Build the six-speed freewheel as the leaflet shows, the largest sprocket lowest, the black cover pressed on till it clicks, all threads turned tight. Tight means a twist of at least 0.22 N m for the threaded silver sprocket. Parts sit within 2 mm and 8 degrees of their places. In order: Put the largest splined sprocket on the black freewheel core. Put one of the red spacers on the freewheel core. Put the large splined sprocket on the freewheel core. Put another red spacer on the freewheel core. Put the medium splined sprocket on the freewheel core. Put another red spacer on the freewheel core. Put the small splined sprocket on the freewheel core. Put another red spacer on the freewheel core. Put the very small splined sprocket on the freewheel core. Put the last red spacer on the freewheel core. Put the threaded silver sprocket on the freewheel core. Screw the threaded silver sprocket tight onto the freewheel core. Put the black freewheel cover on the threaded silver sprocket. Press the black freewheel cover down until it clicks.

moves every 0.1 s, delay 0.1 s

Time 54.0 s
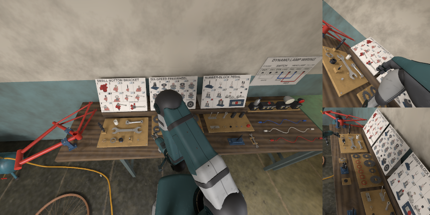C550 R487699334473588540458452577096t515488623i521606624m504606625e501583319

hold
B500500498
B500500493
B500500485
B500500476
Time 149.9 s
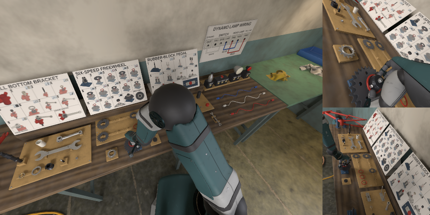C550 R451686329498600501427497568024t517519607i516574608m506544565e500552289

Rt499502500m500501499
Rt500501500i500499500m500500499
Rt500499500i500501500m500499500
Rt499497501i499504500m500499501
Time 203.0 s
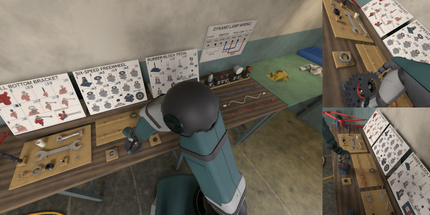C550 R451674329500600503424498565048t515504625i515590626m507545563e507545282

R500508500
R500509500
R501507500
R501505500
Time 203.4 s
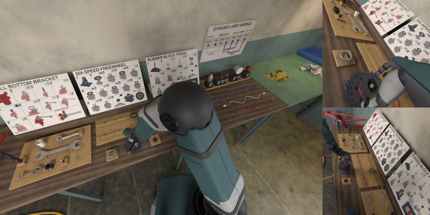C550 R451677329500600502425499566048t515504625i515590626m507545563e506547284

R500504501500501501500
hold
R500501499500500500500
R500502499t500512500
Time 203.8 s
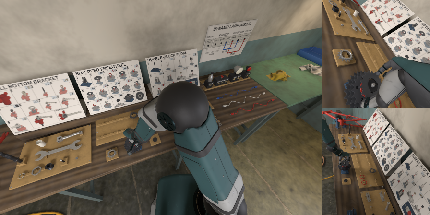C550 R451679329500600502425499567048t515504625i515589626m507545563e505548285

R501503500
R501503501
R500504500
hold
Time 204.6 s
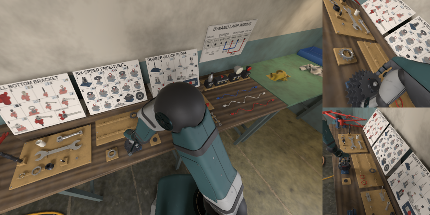C550 R451680329500600502425499566048t515504625i515589626m507545563e504549286

Rt500503500i500497500
Rt500499500i500501500
Rt500497500i500503500
Rt500495500i500505500
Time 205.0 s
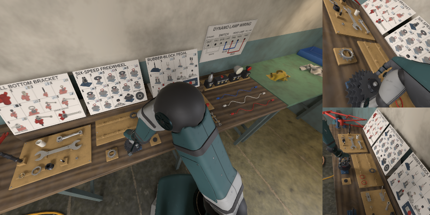C550 R451680329500600502425499566051t515502624i515591625m507545563e504549286

Rt500492500i500508500m500499505
Rt500495500m500499506
Rm500500507
Rm500500506
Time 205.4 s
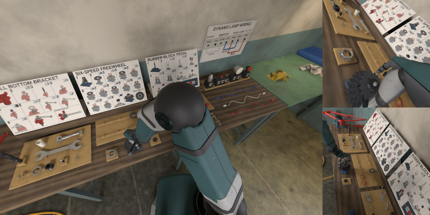C550 R451680329500600502425499566062t515495624i515599625m507544568e504549286

Rm500500505
hold
Rm500500502
hold
R501500501501500501500
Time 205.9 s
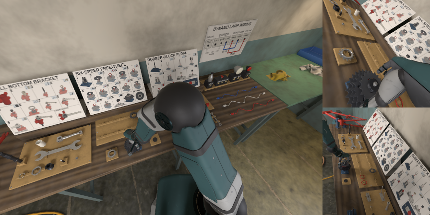C550 R451680329500600502425499566061t515495625i515599625m507544574e504549286

R505498505503502504500
R510497509505504507500
R509497513507505508500
R505497513507504508500
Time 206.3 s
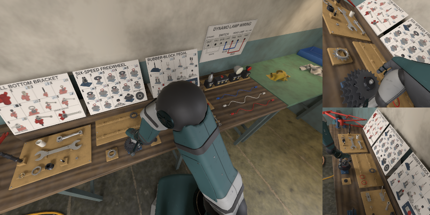C550 R453679332493599507428490569061t515495624i515599625m507544574e504549287

R498498509
R495500504502500502500
R495500500501499500500
R497500498500499500500
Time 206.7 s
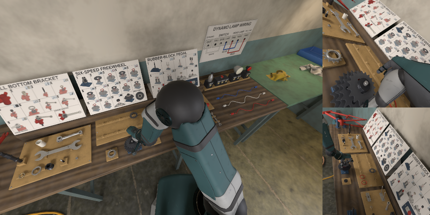C550 R452679335487598513431482570063t514493624i515599625m507544574e504550289

R497500495500499500500
R497500493500498500500t503503501
R495500492500498500500
R495500493500498500500t503504501
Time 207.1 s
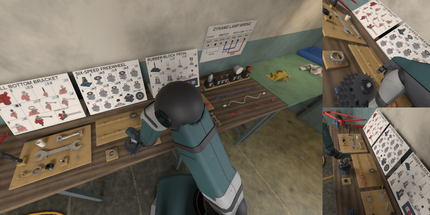C550 R451679333487598512429482568064t514492624i515599625m507544574e503550288

R496500495
R497500497500499500500t503505501
R498500498
Rt502505501
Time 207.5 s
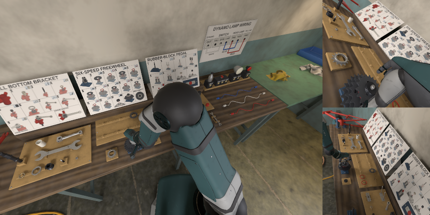C550 R449679331487598512427482566064t516493624i515599625m507544574e503550287

Rt501506501
R499500501
hold
Rt500506501
R500501500497500497500t500506502
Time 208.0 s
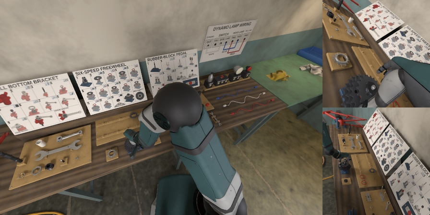C550 R449679330487598512427483566063t516493624i515599625m507544574e502550287

R501502499494500494500
R502503498493500492500t500506501
R503503498493500492500t499504501
R502502499495500495500
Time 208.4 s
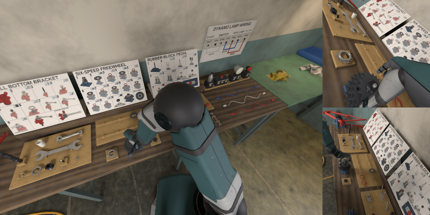C550 R450680329496600504426494567058t516498625i515599625m507544574e503549286

Rt499498499
Rt500496499
Rt500496499
Rt500502499i500495500
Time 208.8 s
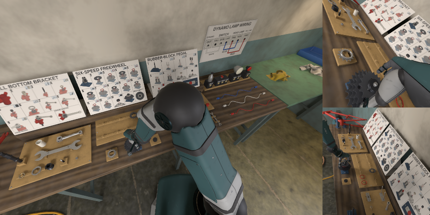C550 R451681329499600501426499567060t515497625i515599625m507544574e503549286

hold
Ri500496500
Rt500504500i500496500
Rt500506500i500495500
hold
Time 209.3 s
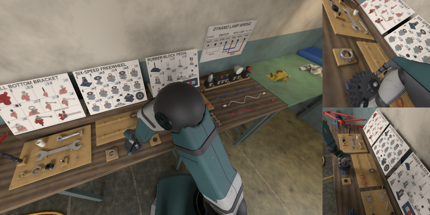C550 R451681329499600501426499567052t515501624i515592626m507544574e503549286

Rt499500500i500496500
Rt500504500i500498500
Rt500509501i500493501m500500498
Rt501515500i501488500m500500497
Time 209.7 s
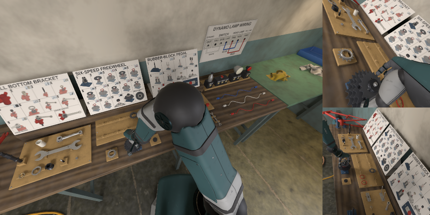C550 R451681329499600501426499567050t515502624i515590625m507544574e503549286

Rt501516500i501487500m500500497
Rm500500497
Rt500515500m500500497
Rm500500497
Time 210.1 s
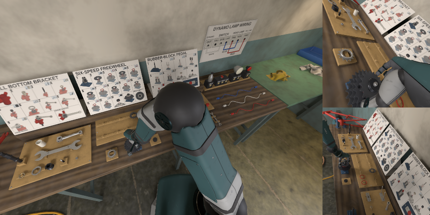C550 R451681329499600501426499567048t516503624i516589626m507544570e503549286

Rm500500497
R500499500500501500500
R501499501498505502500m500500497
R501499501496508504500
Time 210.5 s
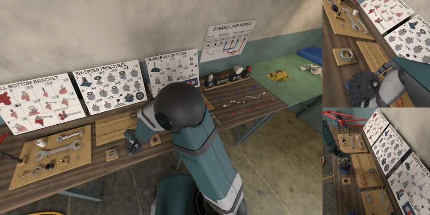C550 R451680329498600500428499569048t515503624i516589626m507544566e504549286

R501499501495510505500t501515500m500500497
R501500501495510505500
R501501501497507504500
R501502500i500487500m500501499
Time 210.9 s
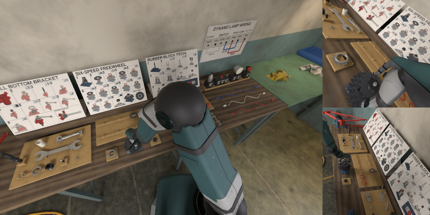C550 R451680329491599494437499578048t515503624i516589626m507544564e504549286

R500503500
R500503500
R500503500
R500504500
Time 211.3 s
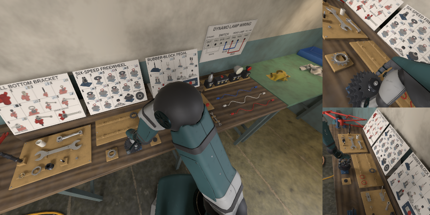C550 R451682329490599494438498579048t515503624i515589625m507545563e503550287

hold
hold
hold
hold
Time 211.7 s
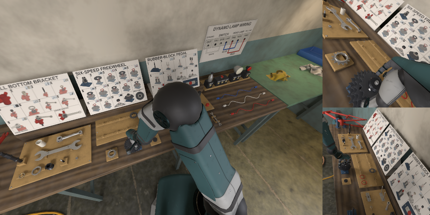C550 R451682329490599494438498578048t515503624i515589625m507545563e503550288

Rt500507500i500494500
R500499500t500501500i500500501
Rt500498500i500502500
Rt500496500i500504500
Rt500492500i500509499m500499503
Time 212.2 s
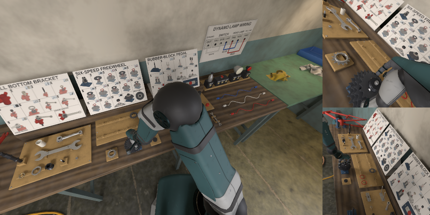C550 R451682329490599494438498578051t515502624i515591626m507545563e503550287

Rt500492500i500508500m500499507
Rt500496500m500498507
Rm500500506
R501499500t500507500i500494500m500500506
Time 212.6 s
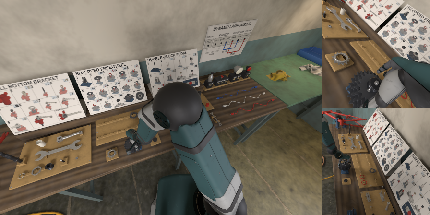C550 R451682329490599494438498578063t515493624i515600625m507543569e503550287

R501493500t500513500i500489500
R500486501t500512500i500490499
R501479503501499499500t500510500i500490499
R503476508501499498500t500504500i500497500m500500499
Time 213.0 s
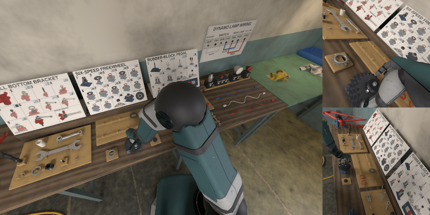C550 R451678329490599494438498578045t515506624i515588625m507543575e506547285

R509483523502501497500t500503500i500496500m499500500
R514493537502504497500t500504500i500496500m500500499
R516501545502505497500t500499500i500499500m499500500
R517505546502505497500t500504500i500496500m500500499
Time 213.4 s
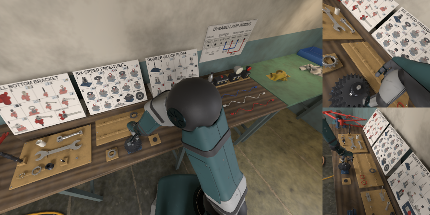C550 R454672338493600497439499579038t515510624i515583625m506543574e510546286

R518512544502504497500t500499500i500501500m500500501
R518518542503503497500
R516523539502503498500t500499500m500500501
R514525534502503498500
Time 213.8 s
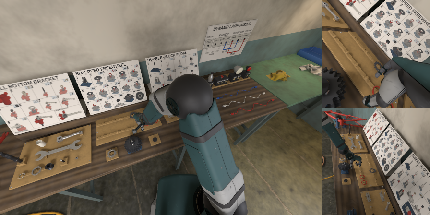C550 R462678359498600500445499583038t515510624i515583625m506543575e509554298

R512522527501503499500
R509517520501503500500
R507512514501503500500
R506508510
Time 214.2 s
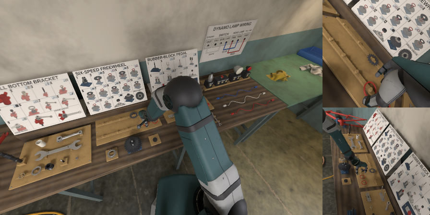C550 R465686368500600501448499585038t515510624i515583625m506543575e508559305

R504504506
hold
hold
hold
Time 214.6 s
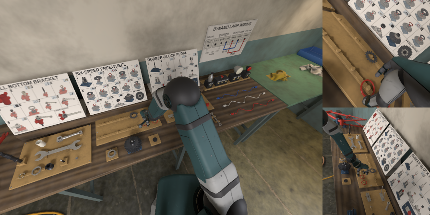C550 R467689371500600501449499586038t515510624i515583625m506543575e508562307

R500505500
R500510499
R499510499
R500508500
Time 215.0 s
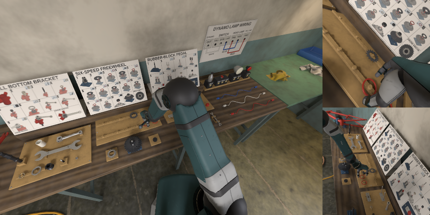C550 R467691371500600501449499586038t515510624i515583625m506543575e508563308

R500507500
R500506500500501501500
hold
R501501499500500500500
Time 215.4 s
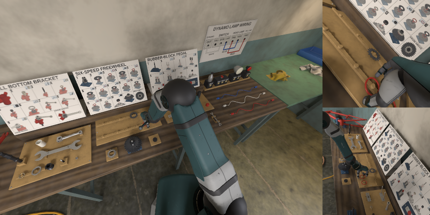C550 R467694371499600501450498587038t515510624i515583625m506543575e507565310

hold
R500500500
Rt500505500i500495500
hold
Ri500495500
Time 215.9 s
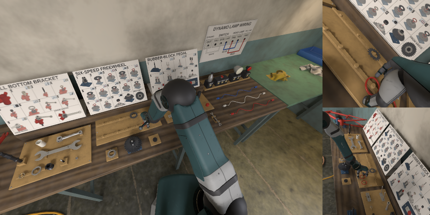C550 R467694371499600501450499586035t515512624i515581625m506543575e507565310

Rt500504500i500495500
Rt500504500i500495500
Ri500495500
Rt500504500i500495500
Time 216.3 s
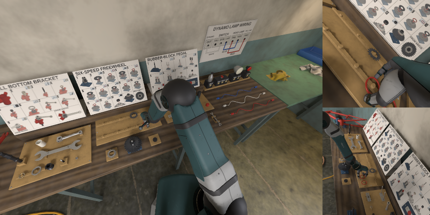C550 R467694371499600501450499586028t515516624i515576625m506543575e507565310

Rt500501500i500499500
Rt500505499i500496499m500500498
Rt501509499i501492499m500500497
Rt501511498i501490498m500500497
Rt501511498i501489498m500500497
Rm500500497
Rm500500497
Rm500500497
hold
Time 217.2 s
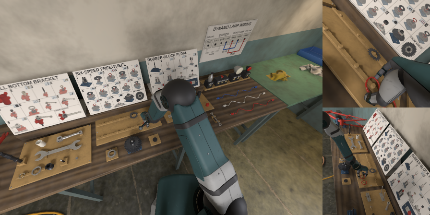C550 R467694371499600501450499586025t515518624i515573625m506543569e507565310

R500495500m500500497
R500490500
R500484499t500511499m500500497
R499478497
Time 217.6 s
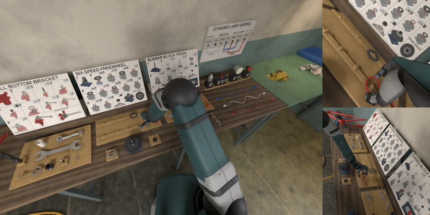C550 R467691371499600501450499586025t515518624i515573625m506543566e507564309

R498470494500499500500
R497464490500498500500m500501498
R492465479500496500500
R487471467500494500500
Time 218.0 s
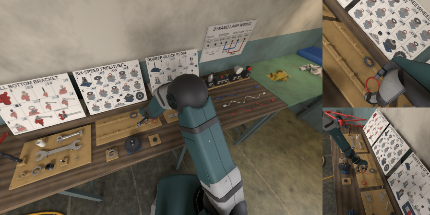C550 R466678368499600502448498585025t515518624i515573625m506544563e511556302

R483483458499492500500
R482495454499491500500
R480500452499491500500
R480501452499490500500
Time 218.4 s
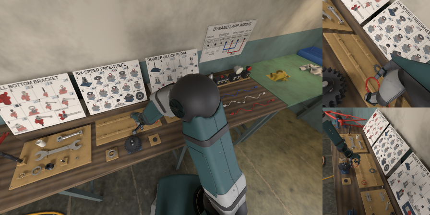C550 R459672350499600501438498579026t515518624i515573625m506544563e511548291

R481501455500490500500
R483502461500491501500
R487505471499494501500
R492509481499496500500
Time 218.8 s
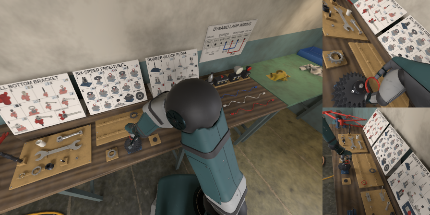C550 R452673333498600502428498570026t515518624i515573625m506544563e509545284

R495511490
R498510496
R499506498
hold
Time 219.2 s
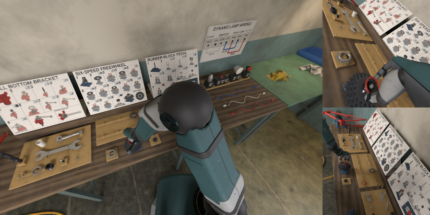C550 R451677329499600501427498568026t515518624i515573625m506544563e506547284

hold
hold
R500502500
R500505500499501500500
R500507501
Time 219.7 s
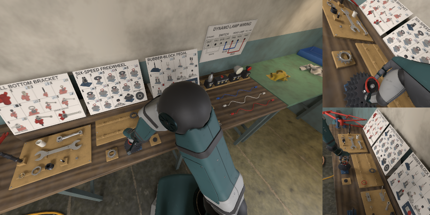C550 R450677329498600501427498568026t515518624i515573625m506544563e505547284

R500506501
R500504500
R500503499
hold
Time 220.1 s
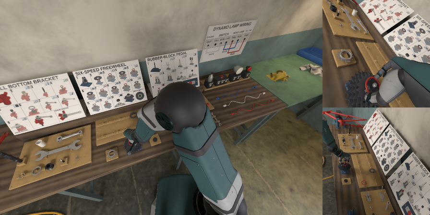C550 R450680329499600500427499569026t515518624i515573625m506544563e504549286

hold
hold
Rt500506499i500495499
Rt500501500i500499500
Rt500498500i500502500
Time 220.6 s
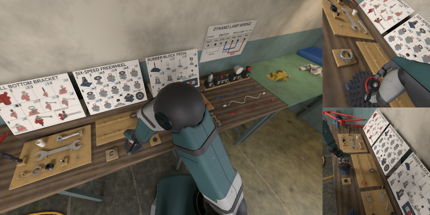C550 R450680329498600500427499569026t515518624i515574625m506544563e503549286

Rt500496500i500504500
Rt500491500i500510500m500499503
Ri500510500m500499506
Rt500495500i500506500
Rm500500506
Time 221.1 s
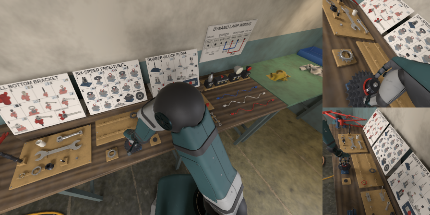C550 R450680329498600500427499569038t515510625i515583625m506543565e503549286

Rm500500506
Rm500500505
hold
Rt500501500
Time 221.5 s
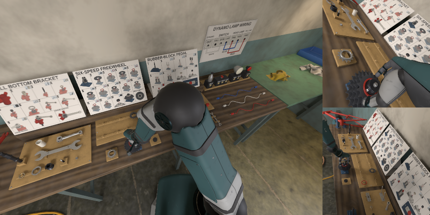C550 R450680329498600500427499569040t515508624i515584625m506543573e503549286

hold
hold
R501493500t500491500i500509500
R500486501
R500481507501500500500i501507500
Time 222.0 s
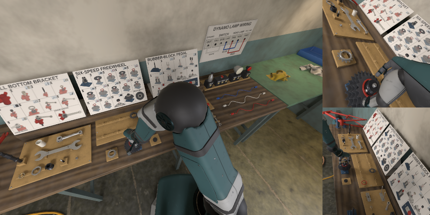C550 R450678329498600500427499569046t515505625i514589625m506543574e504548285

R498481515501500499500
R496488529501501498500
R494496542502502498500
R494501548502502498500
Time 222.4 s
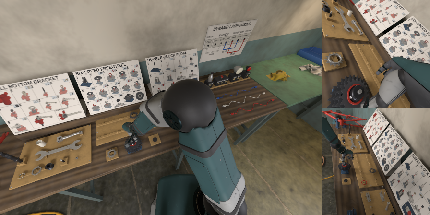C550 R449672338500600502428499569053t515500624i515593625m506543574e507546285

R494503548503501498500
R495507548503501498500
R495512547503501498500
R495516546503501498500
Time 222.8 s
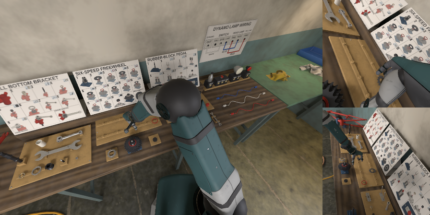C550 R446675359504600505429499571053t515500624i515593625m506543574e504553294

R495519544503500498500
R495520542502501499500
R496519539502502500500
R497515532501502500500
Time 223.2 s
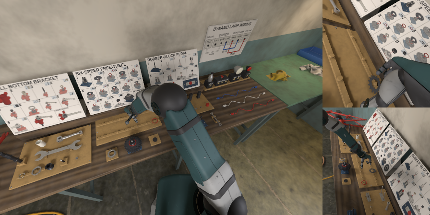C550 R444684379507600507431499572053t515500624i515593625m506543574e500568307

R498511524
R498508517501501500500
R499506512501501501500
R499503507
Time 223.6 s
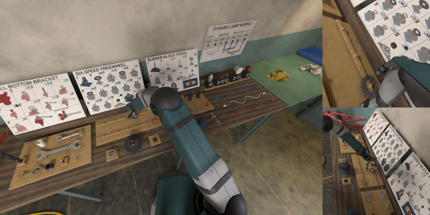C550 R443687387507599508432499573053t515500624i515593625m506543574e499574311

hold
hold
hold
R500505503500500500500
R499511505
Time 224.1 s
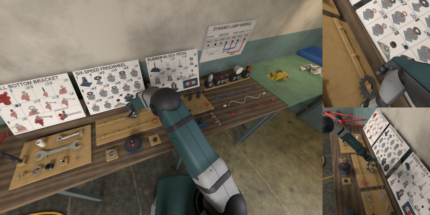C550 R442688388507599508432499573053t515500624i515593625m506543574e498575312

R499513505
R499511504
R500508501
R500507500
